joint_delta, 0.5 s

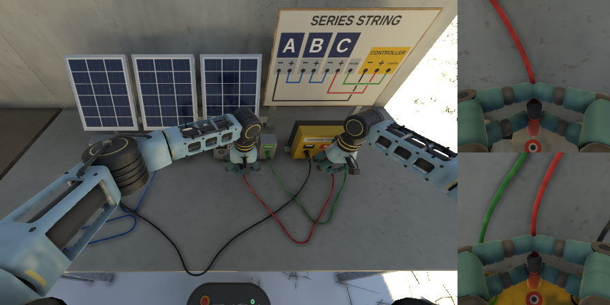R joints 58 60 -68 89 74 -82 -65, 499 -351 909, 1 1 -100, -3 100 1, 0, tips 19 -4 106, 19 5 106, -19 12 108, -19 -12 107. L joints 72 1 -87 63 72 -84 -25, 497 -46 909, 0 0 -100, -4 100 0, 0, tips 19 4 106, 19 -5 106, -19 -12 107, -19 13 107. Torso joints 764. Base. Head 0 51. Camera 132 -2 1458, 63 0 -78, 0 -100 0

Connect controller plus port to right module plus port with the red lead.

R499496499497495504503500t500515485i500479476m500476472r500524474 L499498500495499503496500t500485485i500521476m500523473r500476473 B500500500
